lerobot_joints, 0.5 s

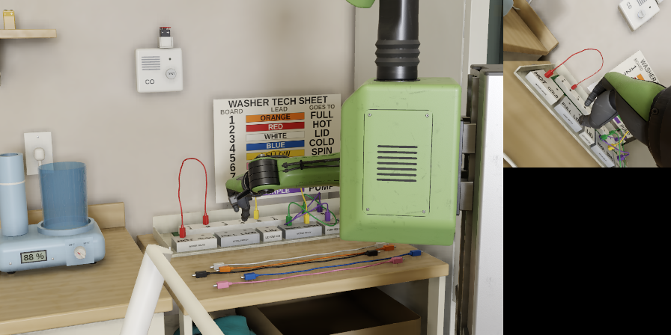R joints -12 67 115 -83 70, 437 -549 114, 8 -50 -86, 66 -62 42, 12, tips 15 27 125, 15 66 126, 6 43 74, -10 41 66. Torso joints 706. Base. Camera 30 1053 542, 22 -96 -19, -97 -23 -1
{"j1.pos": -12.3, "j2.pos": 67.1, "j3.pos": 115.4, "j4.pos": -82.6, "j5.pos": 70.2, "grip.pos": 13, "thumb_x.pos": 14.5, "thumb_y.pos": 27.4, "thumb_z.pos": 124.7, "index_x.pos": 15.2, "index_y.pos": 65.7, "index_z.pos": 125.6, "middle_x.pos": 6.4, "middle_y.pos": 43.5, "middle_z.pos": 74.2, "ring_x.pos": -10.0, "ring_y.pos": 40.5, "ring_z.pos": 66.1, "t1.pos": 706.3, "forward.pos": 0.0, "left.pos": 0.0, "turn_left.pos": 0.0}

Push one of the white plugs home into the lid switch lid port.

{"j1.pos": -14.5, "j2.pos": 60.0, "j3.pos": 120.2, "j4.pos": -80.6, "j5.pos": 87.7, "grip.pos": 12, "thumb_x.pos": 14.7, "thumb_y.pos": 27.4, "thumb_z.pos": 124.7, "index_x.pos": 14.5, "index_y.pos": 65.5, "index_z.pos": 125.5, "middle_x.pos": 6.3, "middle_y.pos": 43.6, "middle_z.pos": 74.4, "ring_x.pos": -9.9, "ring_y.pos": 40.5, "ring_z.pos": 66.2, "t1.pos": 706.3, "forward.pos": 0.0, "left.pos": 0.0, "turn_left.pos": 0.0}
